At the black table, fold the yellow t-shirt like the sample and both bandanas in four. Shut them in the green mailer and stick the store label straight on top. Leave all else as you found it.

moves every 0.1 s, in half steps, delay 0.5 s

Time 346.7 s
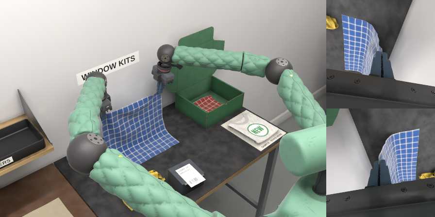C536 R488753623483598504563514423002e622703588 L427752571499598517435486575002e448677436

R507530492 L506530494
R513528485 L511528485e499524516
R516530482 L517528480e496522511
R520530479 L520530479e490534505
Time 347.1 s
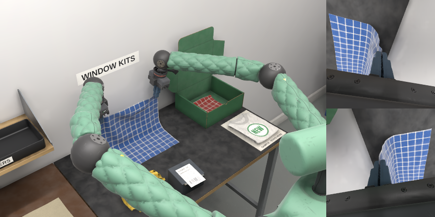C536 R485762627483598504563514423002e617708588 L423761575499598518435486575002e448684441

R520532477 L520534477e481550500
R521534475 L519536475e484546499
R522536471 L522536471
R527534471 L525534470
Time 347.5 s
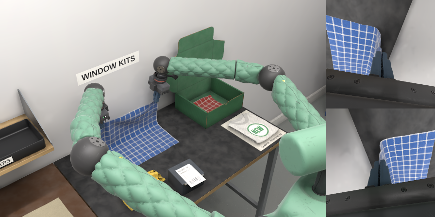C536 R487769625483598505563515423002e620710589 L425768573499598518435486575002e446685439

R528534467 L529534470
R530534466 L530536468
R533538465e513522504 L532538462e492516497
R533538465e515522505 L532538462
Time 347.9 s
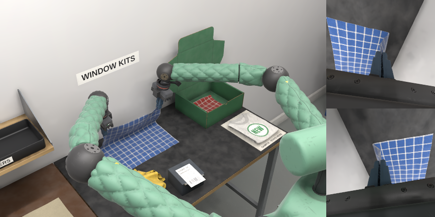C536 R490775621483598505562515423002e625713591 L428775569499598518435486575002e443689435

R530532468e505520504 L528530467
R521522473 L521522475e488538498
R511510485 L511510485
hold
